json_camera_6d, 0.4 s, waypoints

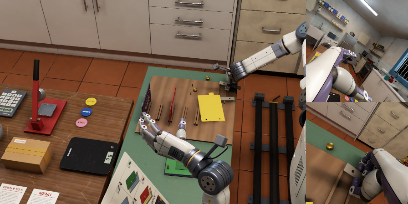R 356 -78 1892, -12 68 73, 22 -69 69, 9, tips 17 30 105, 17 65 108, 6 43 72, -10 40 64, -21 39 58. L 30 49 1107, -19 -61 77, 94 12 32, 96, tips 15 12 123, 21 -106 124, 4 -106 125, -13 -107 122, -28 -104 102. Base. Camera 1304, -4 -71 -71
{"right": {"position": [0.356, -0.078, 1.892], "rotation": [-0.968, -0.241, 0.061, 0.217, -0.695, 0.686], "gripper": 0.009, "thumb": [0.017, 0.030, 0.105], "index": [0.017, 0.065, 0.108], "middle": [0.006, 0.043, 0.072], "ring": [-0.010, 0.040, 0.064], "little": [-0.021, 0.039, 0.058]}, "left": {"position": [0.030, 0.049, 1.107], "rotation": [0.285, -0.784, -0.551, 0.940, 0.118, 0.319], "gripper": 0.096, "thumb": [0.015, 0.012, 0.123], "index": [0.021, -0.106, 0.124], "middle": [0.004, -0.106, 0.125], "ring": [-0.013, -0.107, 0.122], "little": [-0.028, -0.104, 0.102]}, "base": [0.000, 0.000, 0.000]}

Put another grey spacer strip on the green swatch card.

{"right": {"position": [0.354, -0.081, 1.885], "rotation": [-0.969, -0.240, 0.061, 0.215, -0.694, 0.687], "gripper": 0.000, "thumb": [0.018, 0.034, 0.104], "index": [0.018, 0.058, 0.105], "middle": [0.006, 0.043, 0.067], "ring": [-0.010, 0.040, 0.060], "little": [-0.020, 0.039, 0.055]}, "left": {"position": [0.029, 0.050, 1.107], "rotation": [0.285, -0.784, -0.551, 0.941, 0.117, 0.319], "gripper": 0.096, "thumb": [0.015, 0.012, 0.123], "index": [0.021, -0.106, 0.124], "middle": [0.004, -0.106, 0.125], "ring": [-0.013, -0.107, 0.122], "little": [-0.028, -0.104, 0.102]}, "base": [0.000, 0.000, 0.000]}
